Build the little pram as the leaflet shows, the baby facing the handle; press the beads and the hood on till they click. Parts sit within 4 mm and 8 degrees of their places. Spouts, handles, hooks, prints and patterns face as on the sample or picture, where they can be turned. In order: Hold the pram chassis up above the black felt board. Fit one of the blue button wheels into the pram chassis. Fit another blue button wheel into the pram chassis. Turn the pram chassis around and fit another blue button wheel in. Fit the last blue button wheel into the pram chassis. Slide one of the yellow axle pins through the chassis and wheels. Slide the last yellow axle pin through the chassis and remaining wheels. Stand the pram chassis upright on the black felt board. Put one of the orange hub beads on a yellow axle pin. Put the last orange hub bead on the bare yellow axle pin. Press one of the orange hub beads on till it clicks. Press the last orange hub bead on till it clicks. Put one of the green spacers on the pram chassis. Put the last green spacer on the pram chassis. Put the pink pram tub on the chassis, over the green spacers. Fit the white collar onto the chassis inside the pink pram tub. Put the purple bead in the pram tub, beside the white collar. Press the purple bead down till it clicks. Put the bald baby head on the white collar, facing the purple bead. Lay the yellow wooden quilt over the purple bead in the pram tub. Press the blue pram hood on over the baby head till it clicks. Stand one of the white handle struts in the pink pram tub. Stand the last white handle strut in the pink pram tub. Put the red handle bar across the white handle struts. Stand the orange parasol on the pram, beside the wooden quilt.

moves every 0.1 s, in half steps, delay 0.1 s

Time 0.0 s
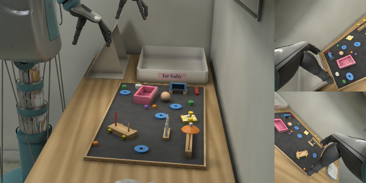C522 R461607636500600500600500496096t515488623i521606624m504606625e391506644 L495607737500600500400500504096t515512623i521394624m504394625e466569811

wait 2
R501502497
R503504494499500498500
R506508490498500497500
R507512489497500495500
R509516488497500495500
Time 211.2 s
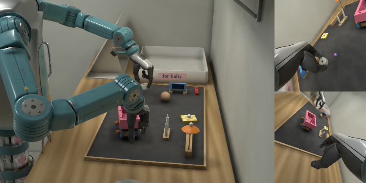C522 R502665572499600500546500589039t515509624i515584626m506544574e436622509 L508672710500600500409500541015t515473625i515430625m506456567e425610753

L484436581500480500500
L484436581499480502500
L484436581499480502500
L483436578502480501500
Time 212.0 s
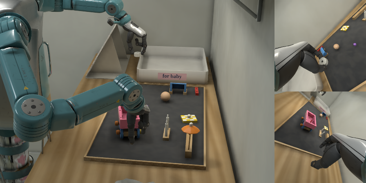C522 R502665572499600500546500589039t515509624i515584626m506544574e436622509 L501646742500600500401500514015t515473625i515430625m506456567e407595763

hold
hold
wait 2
L503508486
L506518469500502500500
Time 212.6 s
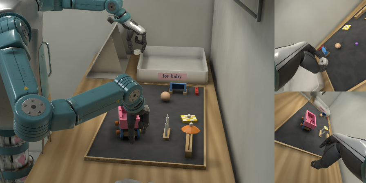C522 R502665572499600500546500589039t515509624i515584626m506544574e436622509 L501645744500600500401500513015t515473625i515430625m506456567e407595763

L511534449500506500500e522508494
L513546432500508500500
L516550424500508500500
L516554419500508500500
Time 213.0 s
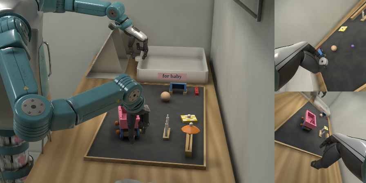C522 R502665572499600500546500589039t515509624i515584626m506544574e436622509 L503652733500600500401500517015t515473625i515430625m506456567e411597761

L516554419500508500500
L516554419500508500500
L518554420500508500500
L516554419500508500500
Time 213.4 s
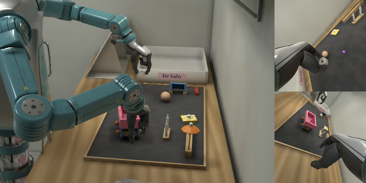C522 R502665572499600500546500589039t515509624i515584626m506544574e436622509 L507664716500600500403500523015t515473625i515430625m506456567e421605757

L516554419500506500500
L517554422500506500500
L512554438500506500500
L507554460e520526472
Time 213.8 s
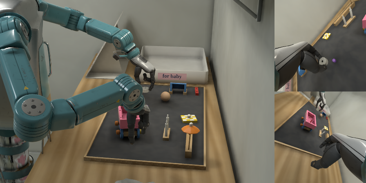C522 R502665572499600500546500589039t515509624i515584626m506544574e436622509 L511677697499600500404499528015t515473625i515430625m506456567e431616746

L504544481499502497500
L503528495
L500512500
hold
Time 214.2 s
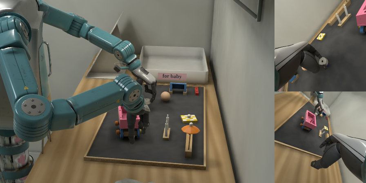C522 R502665572499600500546500589039t515509624i515584626m506544574e436622509 L512685693500600500405500530015t515473625i515430625m506456567e433619744

hold
hold
hold
L497490514
L494476531500498500500
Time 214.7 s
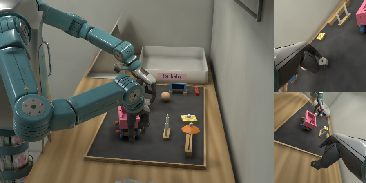C522 R502665572499600500546500589039t515509624i515584626m506544574e436622509 L512685693500600500405500530015t515473625i515430625m506456567e433619744

L491458552500494500500
L487444568499492502500
L483438578499492502500
L482438580502492501500
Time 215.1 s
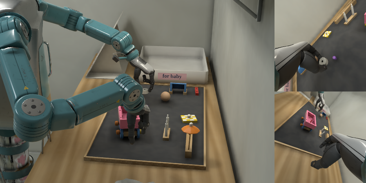C522 R502665572499600500546500589039t515509624i515584626m506544574e436622509 L509675706500600499403500525015t515473625i515430625m506456567e427613750

L484436581502492501500
L484436581500492500500
L484434581500492500500
L484436581500492500500
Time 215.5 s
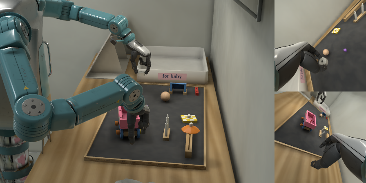C522 R502665572499600500546500589039t515509624i515584626m506544574e436622509 L506661723500600500402500520015t515473625i515430625m506456567e418604758

L485436579500492500500
L485442574501494503500
L488454558501494503500
L493470537500496500500
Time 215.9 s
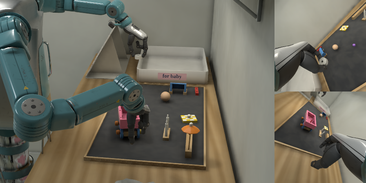C522 R502665572499600500546500589039t515509624i515584626m506544574e436622509 L502647741499600500401499514015t515473625i515430625m506456567e408596762

L498484520
hold
L499500502
hold
hold
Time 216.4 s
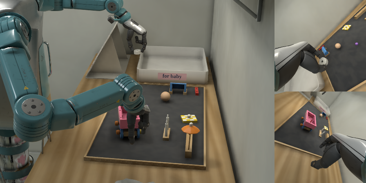C522 R502665572499600500546500589039t515509624i515584626m506544574e436622509 L502645743500600500401500513015t515473625i515430625m506456567e407595763

hold
L499502481500502500500
L499504461502504501500
L498508435501508503500e515498497
L496510413501512503500e525506493
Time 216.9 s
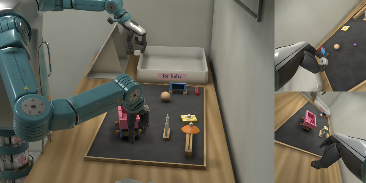C522 R502665572499600500546500589039t515509624i515584626m506544574e436622509 L501646738499600501401499515015t515473625i515430625m506456567e409595762

L496508401502514501500e531512490
L494510398499514502500t500496499
L494510398499514502500t500494498
L495510399501514503500t500493498i501505499m500500499
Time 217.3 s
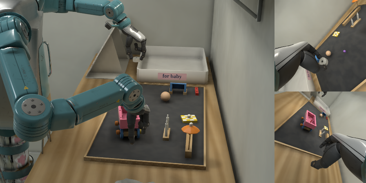C522 R502665572499600500546500589039t515509624i515584626m506544574e436622509 L500648716498600501403498525015t515473624i515430625m506456567e417598759

L495510399501514503500t500495499m500499498
L495510396501514503500t500497499i500504499
L494510398501514503500i500504499m500499500e558518466
L495510399500514500500m500500501e558516462
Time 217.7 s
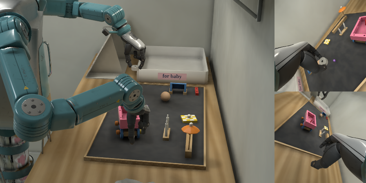C522 R502665572499600500546500589039t515509624i515584626m506544574e436622509 L499650697497600502406496534015t515473624i515430625m506455565e425602755

L495510399500514500500
L494510398501516503500
L495510399501514503500
L495510399499514502500
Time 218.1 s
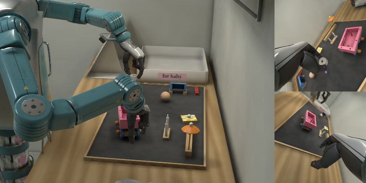C522 R502665572499600500546500589039t515509624i515584626m506544574e436622509 L498652675496600503410495544015t515473624i515430625m506455566e438606745

L494512398499514502500
L495510399501514503500e554510429
L495510399501514503500e551506426
L495510399499514502500
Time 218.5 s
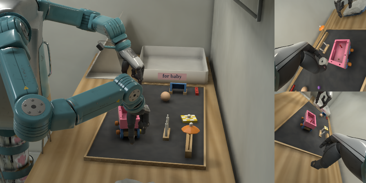C522 R502665572499600500546500589039t515509624i515584626m506544574e436622509 L497655650494600504416492554015t515473624i515430625m506455566e453610727

L494510398499514502500
L494512400499514502500
L496524422500510500500
L497534448500506500500t501495499
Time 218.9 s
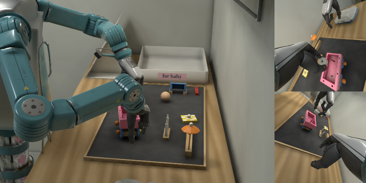C522 R502665572499600500546500589039t515509624i515584626m506544574e436622509 L495657628493600505422491562015t515473624i515430625m506455566e460613710

L499532474500504500500t501496500
L499522493
L500512500
Lt500496499m500501501
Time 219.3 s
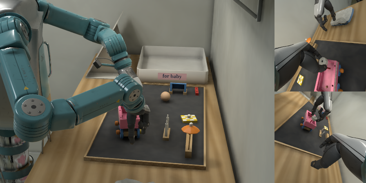C522 R502665572499600500546500589039t515509624i515584626m506544574e436622509 L495663624493600506424491564015t515473624i515430625m506455566e460616707

hold
hold
hold
L501502503
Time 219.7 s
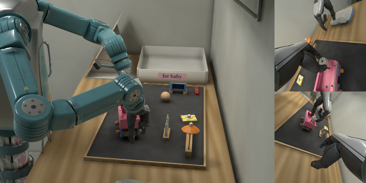C522 R502665572499600500546500589039t515509624i515584626m506544574e436622509 L495664624493600506424491564015t515473624i515430625m506456567e460616707

L499506506
L499510511501500498500
L499512513503500499500
L500512516503500499500
